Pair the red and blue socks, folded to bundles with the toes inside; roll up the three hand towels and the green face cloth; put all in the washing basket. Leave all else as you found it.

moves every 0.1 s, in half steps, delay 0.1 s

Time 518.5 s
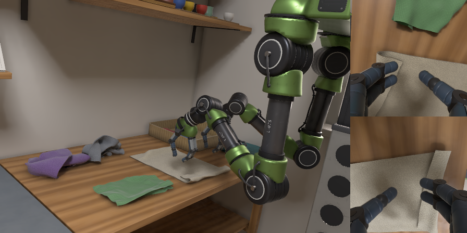C513 R554606578493600505574508433034t500474645i512525647m488525646e646593553 L519605539493600506416491553033t500525646i512475647m488475647e580592464

hold
hold
hold
hold
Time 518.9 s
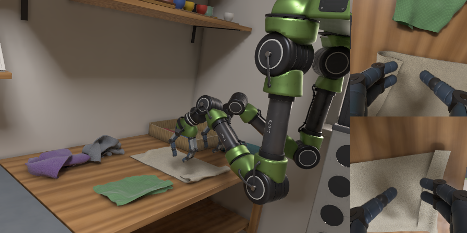C513 R553605577494600505574508433034t500474645i512525646m488525646e645592553 L519605539494600506416491553034t500526646i512475647m488475646e580592464

hold
L504500500
hold
L503500499
hold
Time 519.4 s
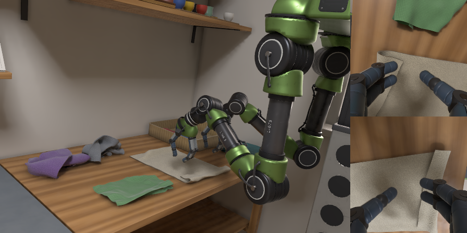C513 R553605577494600505574508433034t500474645i512525646m488525646e645592553 L519605539494600506416491553034t500526646i512475647m488475646e580592464

hold
B500503499
B500512499
B499524500
B499536500
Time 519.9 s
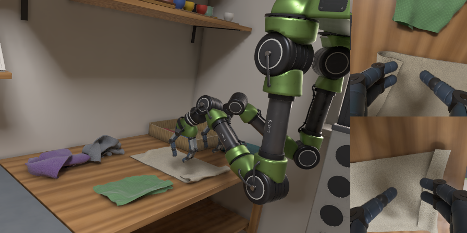C513 R553605577493600505574508433034t500474645i512525646m488525646e644592551 L519605539493600506416491553034t500526646i512475647m488475646e579592462

B499547499
R497498493 B499555499
B499559499
B499561499
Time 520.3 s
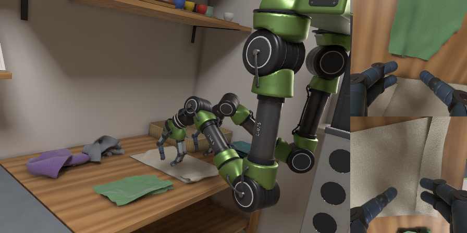C513 R542605564493600505574508433034t500474645i512525646m488525646e631592537 L508605526493600506416491553034t500526646i512475647m488475646e566592447

B499560499
B499557500
B499551500
B500542499
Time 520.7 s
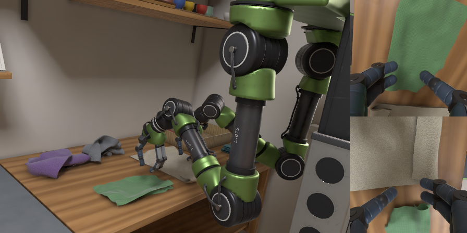C513 R524605544494600505574508433034t500474645i512525646m488525646e614592517 L490606506494600506416491553034t500526646i512475647m488475646e549592428

B500531499
B500519500
hold
hold
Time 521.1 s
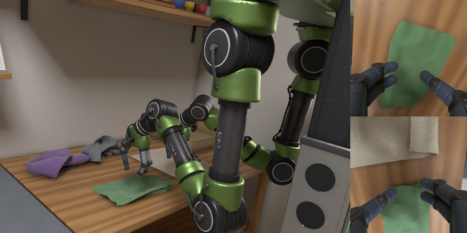C513 R513605531494600506574508433034t500474645i512525646m488525646e605592506 L478606493494600506416491554034t500526646i512475647m488475646e539592417

hold
L501498498
hold
hold
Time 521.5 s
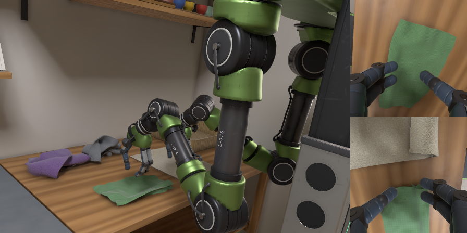C513 R514605532493600505574508433034t500474645i512525646m488525646e605592506 L479605494493600506416491554034t500526646i512475647m488475646e539592417

hold
hold
R497502501m500499500 L499500502
R469514497498506499500t500502500i500498500m500498500 L472512511498500499500
